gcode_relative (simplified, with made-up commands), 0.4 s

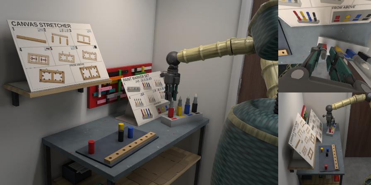R 790 -420 967, -1 -1 -100, -17 -99 1, 24. Base. Camera -167 715 1368, 71 -65 -25, -66 -75 5

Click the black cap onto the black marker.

G91 G1 X-0.2 Y4.7 Z28.1
